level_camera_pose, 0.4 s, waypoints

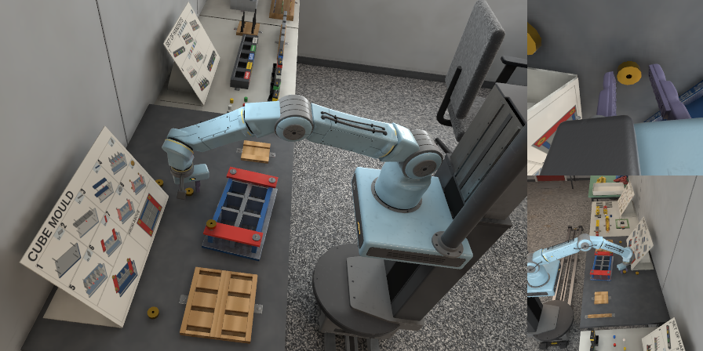R -167 906 794, 0 100 0, 94 0 33, 38. Base. Camera 928, 7 71 70, 100 -10 0
R458726449500600500594500533038 B500500500

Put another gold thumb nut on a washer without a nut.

R459728449499600500594501533029
